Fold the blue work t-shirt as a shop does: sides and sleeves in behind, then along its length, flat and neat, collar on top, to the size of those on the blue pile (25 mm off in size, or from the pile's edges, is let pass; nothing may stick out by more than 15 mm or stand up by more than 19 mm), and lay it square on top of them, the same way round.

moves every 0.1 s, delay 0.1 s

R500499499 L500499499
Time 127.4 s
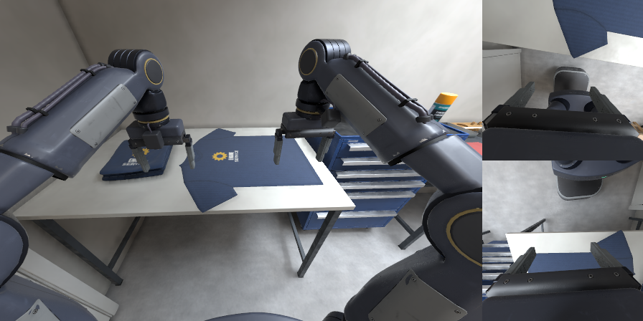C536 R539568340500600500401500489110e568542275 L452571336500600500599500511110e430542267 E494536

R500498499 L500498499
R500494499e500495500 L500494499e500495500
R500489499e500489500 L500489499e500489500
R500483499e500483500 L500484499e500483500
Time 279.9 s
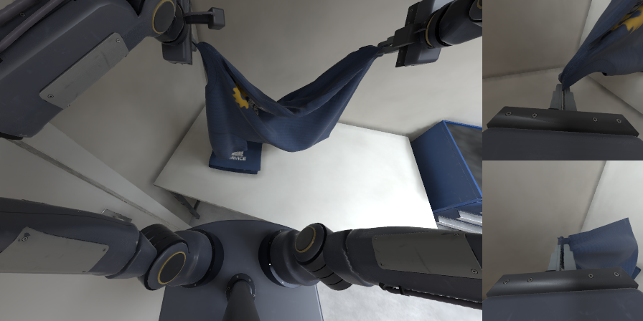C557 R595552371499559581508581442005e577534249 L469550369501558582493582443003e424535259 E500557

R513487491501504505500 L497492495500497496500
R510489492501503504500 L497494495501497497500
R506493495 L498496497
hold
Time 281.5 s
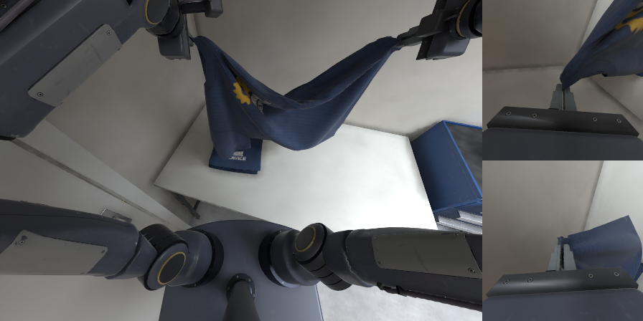C557 R600547368500558582500582442005e576534248 L468547368500557582500582443003e423535258 E500557

L499499498 B498491496
B495481491
B493470486
B490461481
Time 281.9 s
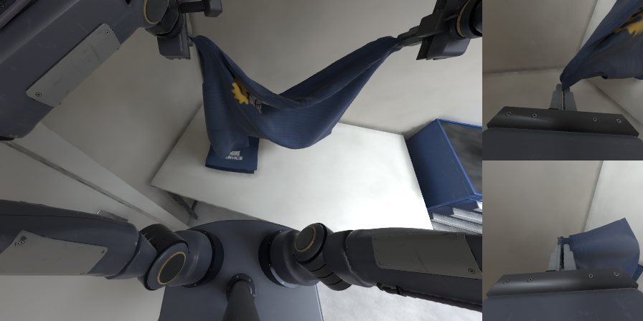C557 R600547368500558582501582442005e575534249 L468547367500557582501582443003e423535258 E500557

B487452477
B485446474
B483439471
B482436469
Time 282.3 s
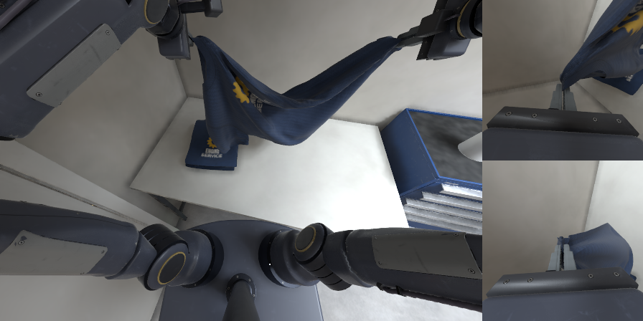C557 R600547368500558582501582442005e573534250 L468547367500557582500582443003e420535258 E500557

B482434468
B481431467
B481431467
B482434468
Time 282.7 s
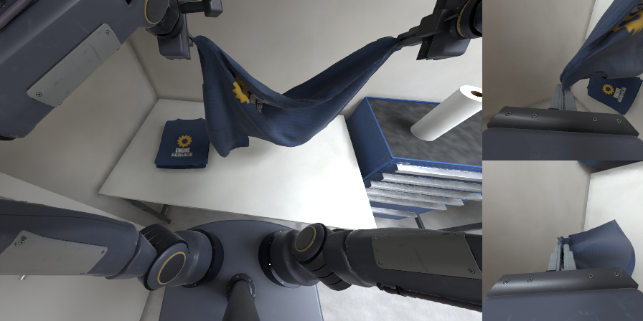C557 R600547368500558582500582442005e572534250 L468547367500557582500582443003e419535258 E500557

B483439470
B485444473
L496500499 B486449475
B489457479
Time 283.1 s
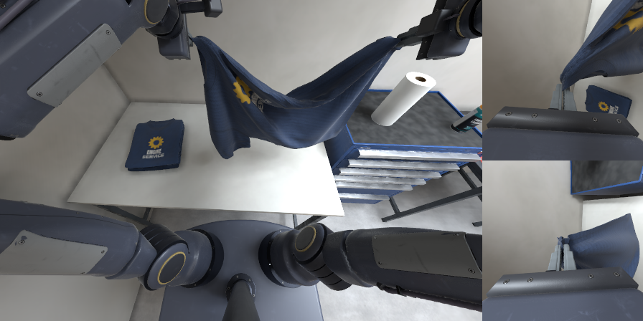C557 R600547368500557582500582443005e573534250 L467547368500557582500582443003e420535258 E500557

B491467484
B494477489
B497487494
hold
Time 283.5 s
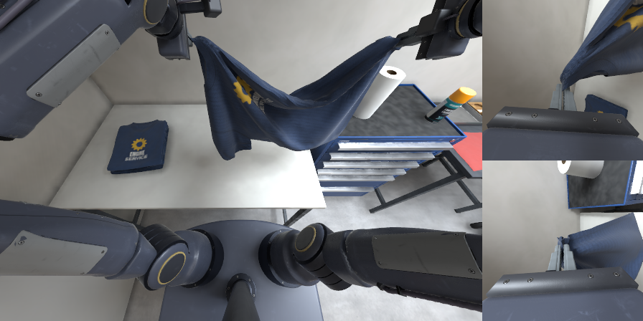C557 R599547368499557582500582443005e574534249 L467547368500557582500582443003e421535258 E500557

hold
hold
hold
hold
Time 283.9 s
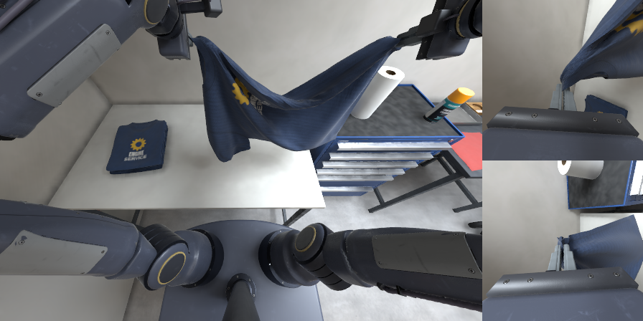C557 R600547368500558582501582442005e576534248 L468547368500557582500582443003e423535258 E500557

hold
hold
hold
hold
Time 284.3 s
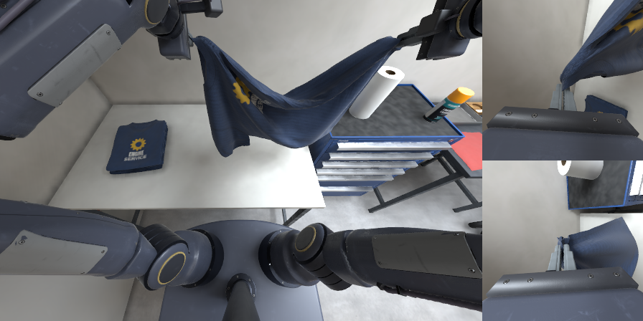C557 R600547368500558582500582442005e576534248 L468547368500557582500582443003e423535258 E500557

hold
hold
hold
R498499497 L497500497
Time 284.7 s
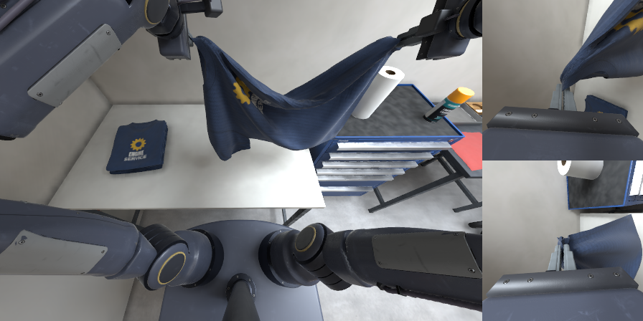C557 R600547368500558582500582442005e576534248 L468547368500557582500582443003e423535258 E500557

R497500495499500500500 L494500495499500500500
R495500492 L491500492
R494501491498500500500 L489501491498500500500
R494501491 L487501491498500500500
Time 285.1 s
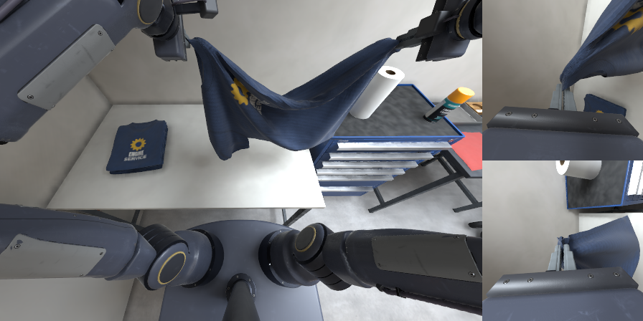C557 R599548366500558581501581442005e575534247 L465547366500558581500581442003e422535257 E500557

R494501491498500501500 L486501491498500500500
R493501490498500501500 L485502490498500500500
R492501488497500500500 L485502488497500500500
R491502487497500500500 L483502487497500500500
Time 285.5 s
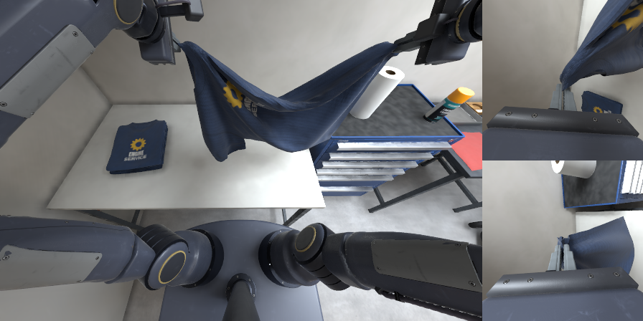C557 R596548363499561579500579439005e574534245 L460548362500561579500579439003e420536253 E500557

R492502488497500500500 L482502487497500500500
R491502487497500500500 L480502486497500500500
R491502486497500500500 L481502486497500500500
R490502485497500500500 L480503485497500500500
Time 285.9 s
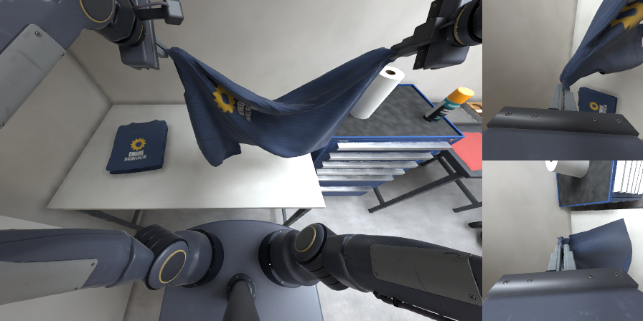C557 R593550358499564577501577436005e571534242 L452549357500564577500577436003e418537247 E500557

R490503485496500500500 L479503485496500500500
R490503486496500500500 L479503485496500499500
R490502486497500501500 L479502486496500500500
R490503485497500501500 L478503485496499500500
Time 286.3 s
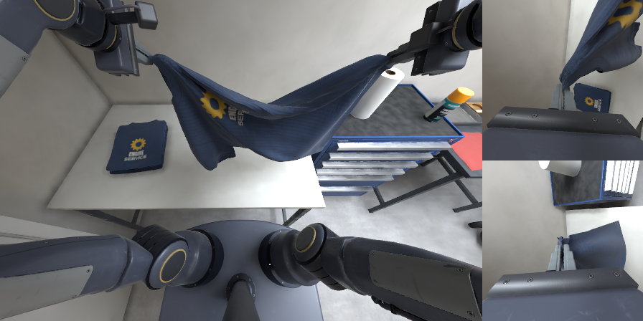C557 R589551352500568573501573432005e569534238 L444551352500568573500573432003e416538241 E500557

R490503485496500500500 L479503485497499500500
R490503485496500500500 L478503485497500500500
R490503486496500500500 L479503486496500500500
R491503486497500500500 L480503486496500500500
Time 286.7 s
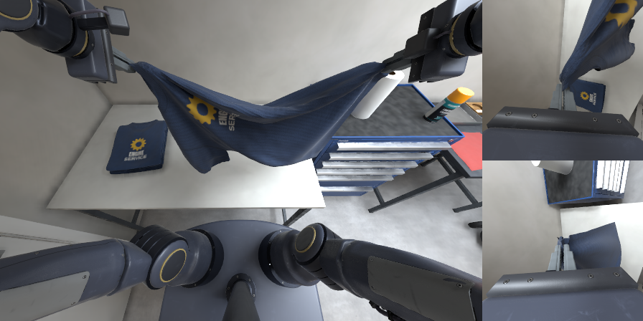C557 R585552347499571570501570429005e567534234 L435552346500571570500570429003e415540236 E500557

R491503487497501500500 L481503486496500500500
R492502487497501500500 L481502487497500500500
R492502487496500500500 L482502487497500500500
R493502488 L483502488497500500500
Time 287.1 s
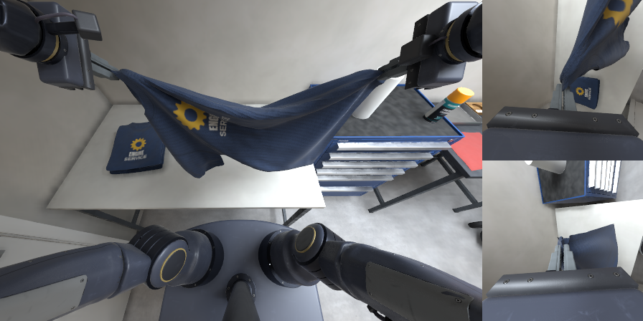C557 R581554342500574567500567426005e564535231 L427554341500575567500567425003e414542232 E500557

R492502489497500501500 L484502489497500500500
R493502490497500501500 L486502490498500500500
R494502491e493500496 L487502491498500500500
R495502492498500500500 L488502492498500500500
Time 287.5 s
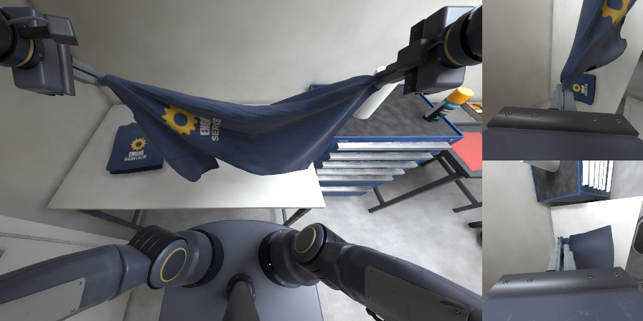C557 R578555337499577564500564423005e563535228 L420555336500577564500564423003e414543229 E500557

R496501493 L489501492498500500500
R496501494498500500500 L491501493498500500500
R497501495 L494500495
R499500497 L497500497
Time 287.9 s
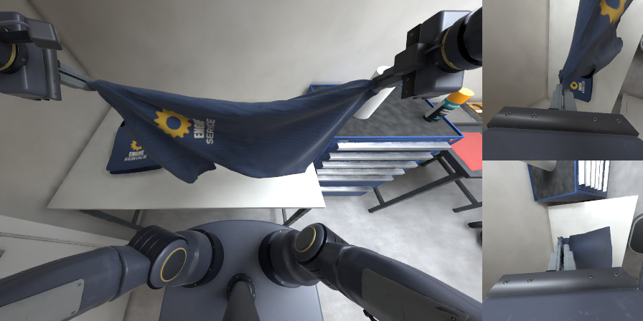C557 R576555335499579562500562421005e561536227 L416556333500579562500562421003e413544227 E500557

R500500498
hold
hold
hold
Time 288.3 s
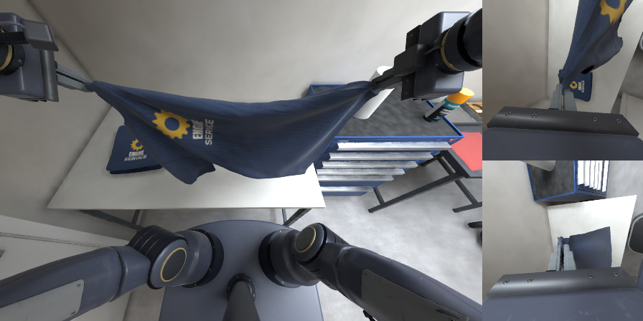C557 R576556334499579562501562421005e560536226 L415556333500579562500562421003e413544227 E500557

hold
R501500500 L501499500
R501500501 L501499501
hold
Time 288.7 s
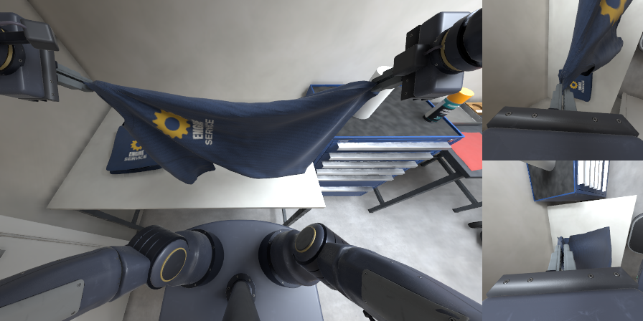C557 R576556334499579562501562421005e560536226 L416556333500579562500562421003e413544227 E500557

R501500500
hold
hold
hold
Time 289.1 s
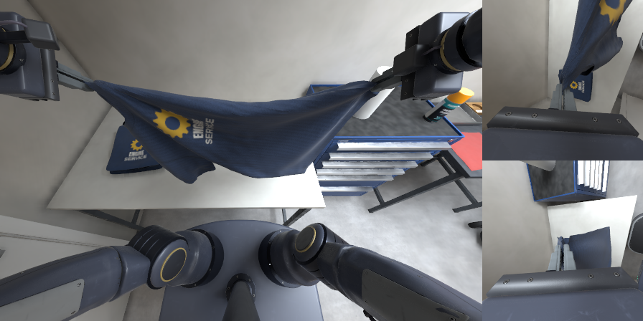C557 R576556334499579562501562421005e561536226 L416556333500579562500562421003e413544227 E500557

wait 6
R500500499 L500500498499500500500
R501500494498500500500 L499500494498500500500
R501500488496500500500 L498500488496500500500
R501501482495500500500 L497501483495500500500
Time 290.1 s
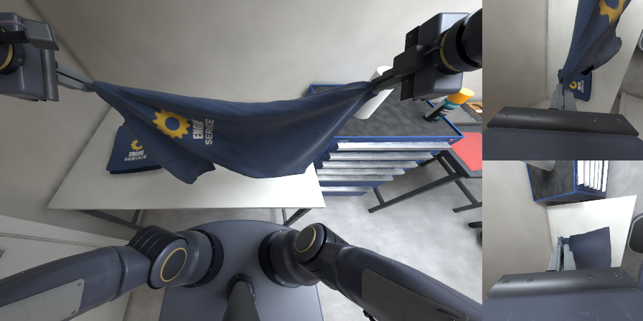C557 R576556334499579561501561421005e560536226 L415556333500579561500561421003e413544227 E500557

R502502479494500500500 L497502479494500500500
R502504477493500500500 L496504477493500500500
R502506475492500500500 L495506475492500500500
R502509474491500500500 L496508475491500500500
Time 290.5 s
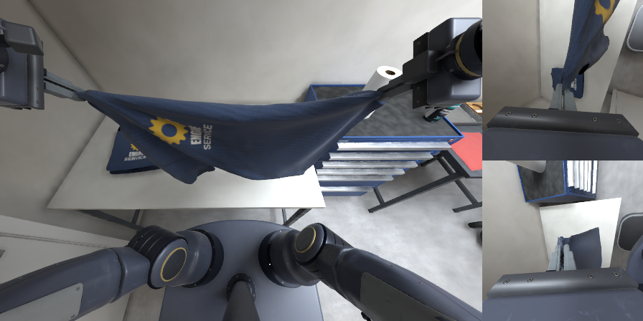C557 R576557326499584555501555416005e559537223 L414557325500584554500554416003e413545224 E500557

R502511474489500500500 L496510474490500500500
R501512475489501500500e493501497 L497512475489500500500
R501514476489501500500e492501497 L498514476489500500500
R501518477490500500500e493502494 L499518477490500500500
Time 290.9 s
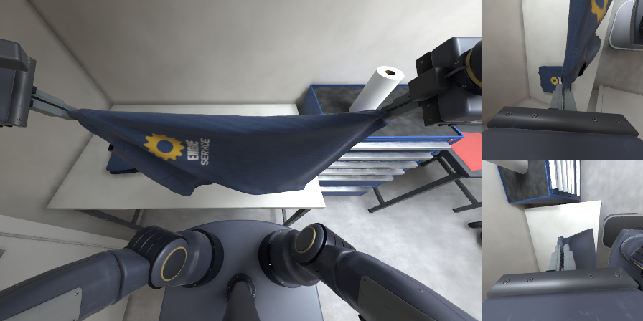C557 R577561315500591542501542409005e557538221 L412561314500590543500543410003e413546221 E500557

R501523477491500500500e494504492 L500522477491500500500
R501527479492500500500e493504491 L500527478492500500500
R501530481492500500500 L500530481492499500500
R501531486492500500500 L500532486492500500500
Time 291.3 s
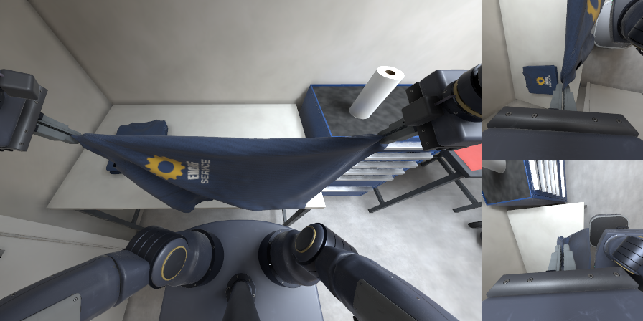C557 R577570306500595530501530405004e554539218 L412570305500595531500531405003e413549217 E500557

R501532491492500500500 L501532491492500500500
R500530496494500500500 L501530496494500500500
R500528499 L501527499496500500500
R501526500498500500500e497500500 L500525500
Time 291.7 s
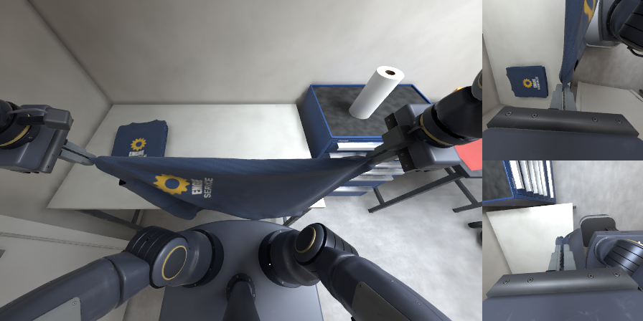C557 R577584302500598520501520402004e554540216 L412584301500598521500521402003e414550214 E500557

R501524500e497499502 L500524500499500500500
R501521502499500500500 L500521501499500500500
R501519502499500500500 L500519502
R500517502 L500516502499500500500
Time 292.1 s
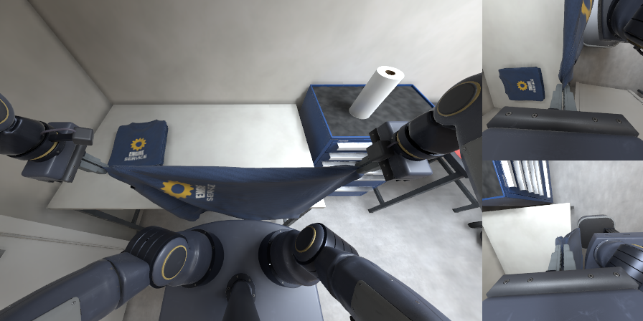C557 R577594302500598519501519402004e553539217 L412594301500598519500519402003e414551213 E500557

R500513501499500500500 L501512502
R500507501 L501507501
hold
hold
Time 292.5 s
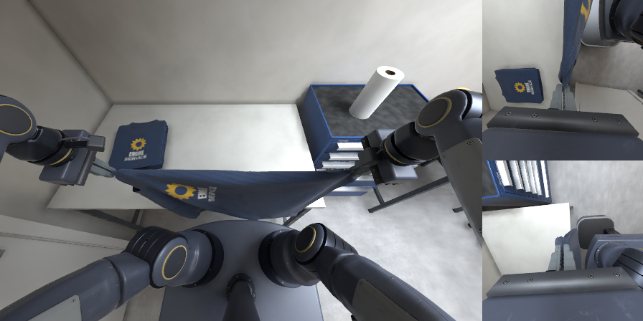C557 R577600302500598517501517402004e554539218 L412600301500598518500518402003e414550214 E500557

hold
hold
L500499500
hold
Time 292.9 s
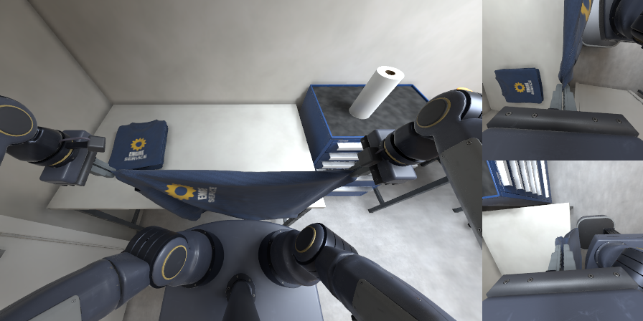C557 R577600302500598517501517402004e554539218 L412600301500598518500518402003e414551213 E500557

hold
hold
hold
hold
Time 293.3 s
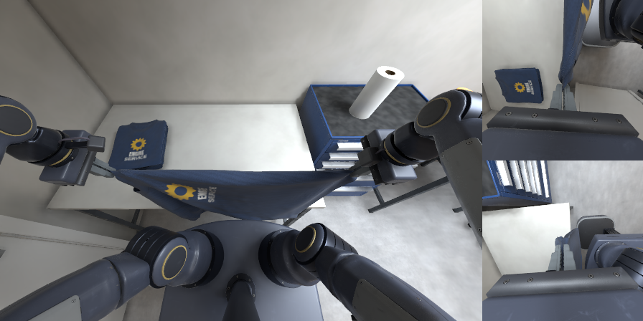C557 R577600302500598517501517402004e554539218 L412599301500598518500518402003e414551213 E500557

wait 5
R501505500 L500505500
R501511500 L500511500
R501515500 L500515500
R500517500 L501517500
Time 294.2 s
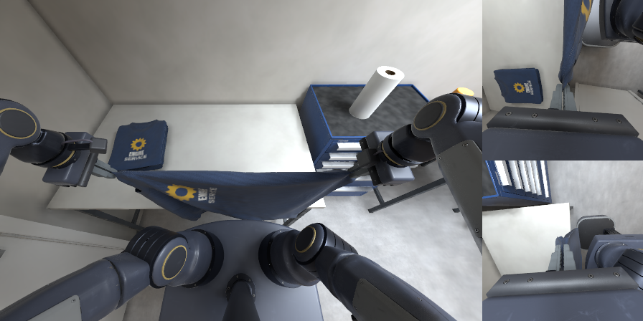C557 R577602303500598517501517402004e554539218 L412602301500598518500518402003e414551213 E500557

R500518501 L501518501
R501519501 L500519501
R501521501e499498505 L500520501
R501521502 L500520502
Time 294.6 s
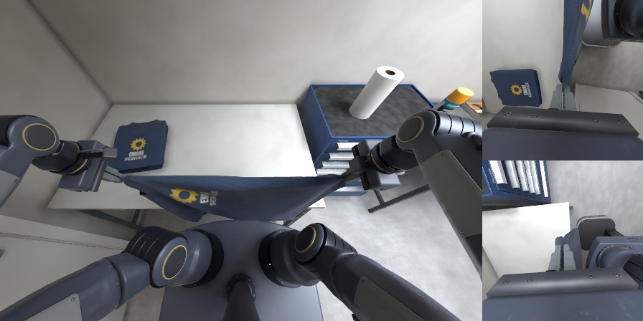C557 R577609303500598517501517402004e555538219 L412609302500598518500518402003e414550213 E500557

R500520504 L500519504
R501519507 L500519507
R501518514 L501518514
R500517522 L501517522
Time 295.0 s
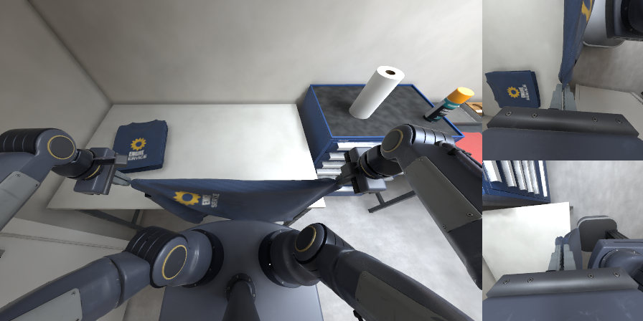C557 R577618304500599517501517402004e557537223 L412618303500598518500518402003e415549216 E500557

R500518529 L500518528
R501518532 L500518531
R501519532 L500518532
R500520530 L500519531
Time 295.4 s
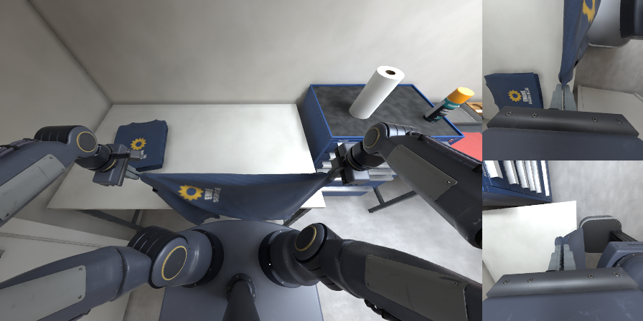C557 R577625315500599517501517401004e566534235 L412626314500598517500517402003e415542230 E500557

R500520529 L500520530
R500520529 L500520529
R500521530 L500521530
R500522530 L500521530
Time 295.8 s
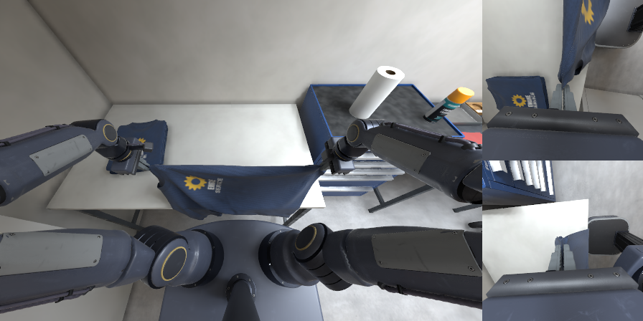C557 R577634328500599517501517401004e578535252 L412634327500598517500517402003e420536250 E500557

R500522531 L500522531
R500521531 L500521531
R500521532 L500522532
R500522532 L500522532
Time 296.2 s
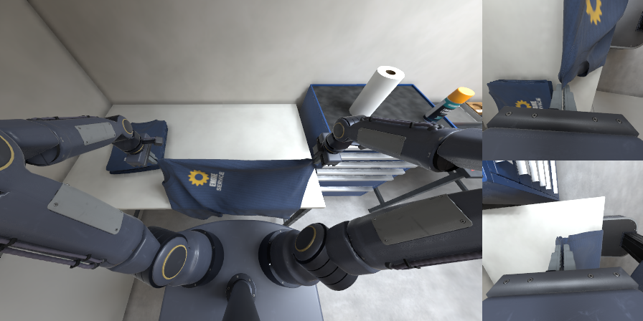C557 R576643341500599517501517401004e588540268 L412643340500598517500517402003e426535271 E500557

R500522531 L500521531
R500522531e513521537 L499521531e507515542
R500521532 L500521532
R501521532 L500521532500500500500
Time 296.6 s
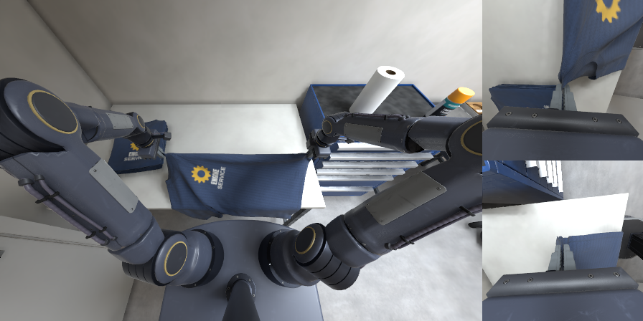C557 R576653354500599517501517401004e593548284 L412653353500598517500517402003e429541289 E500557

R500521531 L500521531
R500521530 L499521530
R500521530 L500521530
R500520529 L500520528
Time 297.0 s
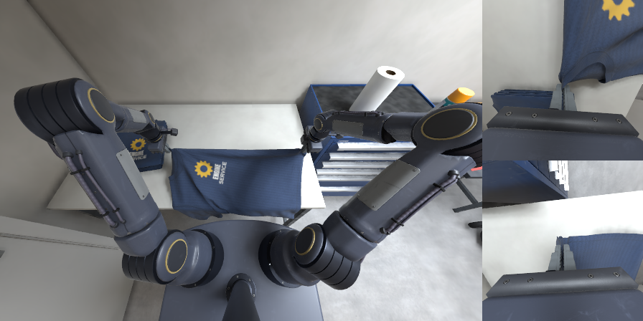C557 R576663368500599517501517401004e595558298 L412663367500599517500517401003e430550304 E500557

R500520528 L500520528500500500500
R500519528500500500500 L499520528
R499519527 L499519527
R500518525 L499518525
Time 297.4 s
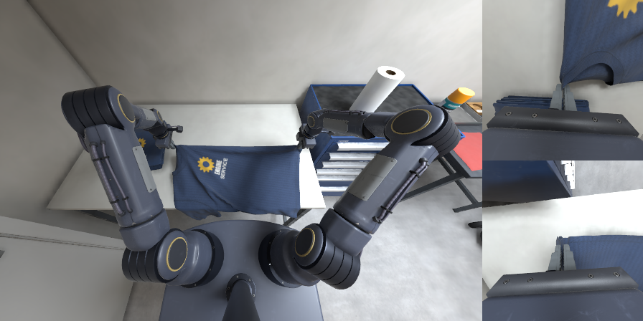C557 R576672380499599517501517401004e595568309 L412672379500599516500516401003e430560315 E500557

R500517524 L500516524500500500500
R500516524499500500500 L500516524
R500515523 L500515523499500500500e505528519
R500513522 L500514522e505528517
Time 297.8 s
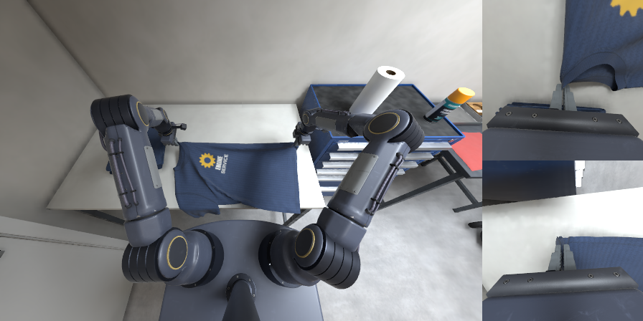C557 R576679391499599516501516401004e593578318 L412679390500599516500516401003e430570323 E500557

R500512521 L500512521
R500511519 L500511519
R499510518499500499500 L500510518
R499509517 L500509517499499500500
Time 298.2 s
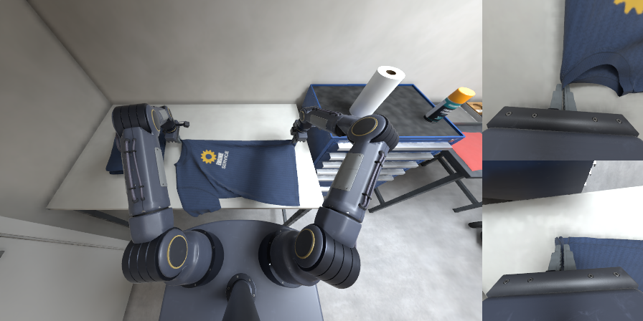C557 R576685400499599515501515401004e590587324 L412685399500599515500515401003e431581329 E500557

R500507515 L499508515
R501507514 L500507514
R500505512 L500505512
R499504510 L500504510
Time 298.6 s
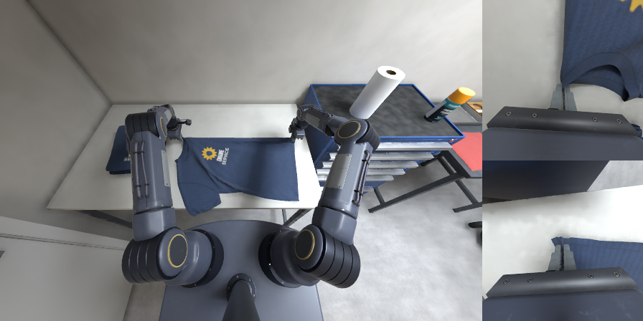C557 R576689407500599514501514401004e586596328 L412689406500599514501514401003e431590332 E500557

R500502505 L499502505
R500501501
hold
hold
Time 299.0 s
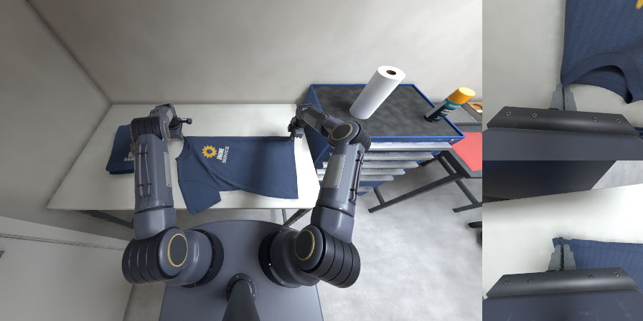C557 R576690410500599514501514401004e584599330 L411690409500599514501514401003e431595333 E500557

hold
hold
R500500498
L500499498
R500499498
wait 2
